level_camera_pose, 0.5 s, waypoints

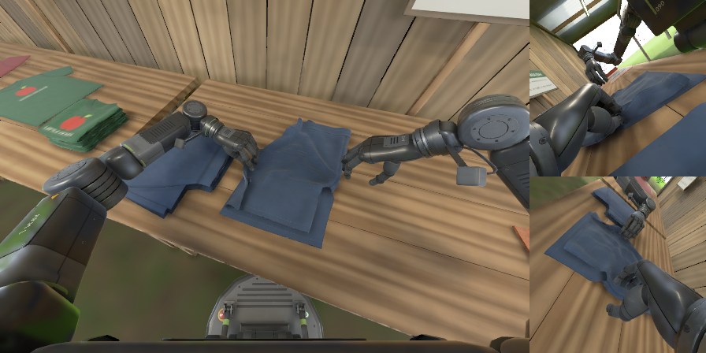R 244 371 250, 0 100 0, -91 0 42, 44, tips 14 18 125, 21 76 126, 4 77 125, -12 77 121, -27 78 109. L -44 436 338, 51 81 -29, -71 58 40, 0, tips 14 -42 124, 21 -51 126, 2 -50 125, -13 -47 122, -27 -49 110. Base. Head 0 47. Camera 1264, 0 83 56, 100 0 0
R561593313500600500409500542044t500500500i500500500m500500500r500500500l500500500 L489609335551581471429558540000t500500500i500500500m500500500r500500500l500500500 B500500500 E500500

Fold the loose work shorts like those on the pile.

R561593313500600499409500542043l500500499 L488608335551581471429558540003t502507500i500492500m502489500r500485500l499487500 E501500
